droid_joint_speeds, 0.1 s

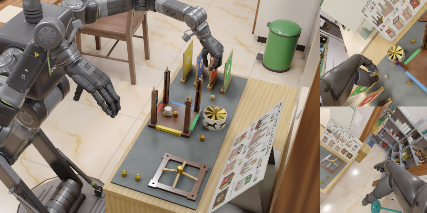R joints 107 60 -50 96 81 -113 30, 415 -360 1366, 0 0 -100, 100 0 0, 96, tips 15 -12 123, 21 106 124, 4 106 125, -13 107 122, -28 104 102. L joints 82 59 -78 86 72 -68 15, 555 369 1056, -10 14 -99, -97 20 12, 7, tips 15 -36 124, 24 -58 126, 6 -58 125, -10 -41 59, -22 -40 54. Torso joints 375. Base. Camera 867 -1164 2119, -25 73 -64, 94 35 3

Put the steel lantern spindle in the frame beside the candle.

[0.00, 0.00, 0.00, 0.00, 0.00, 0.00, 0.00, 0.00, 0.000, 0.000, 0.000, 0.000, 0.000, 0.000, 0.000, 0.000, 0.000, 0.000, 0.000, 0.000, 0.000, 0.000, 0.000, 0.12, -0.03, 0.05, 0.73, -0.30, -0.49, 1.07, 1.00, 0.000, 0.000, 0.000, 0.000, 0.000, 0.000, 0.000, 0.000, 0.000, 0.000, 0.000, 0.000, 0.000, 0.000, 0.000, 0.000, 0.000, 0.000, 0.00]
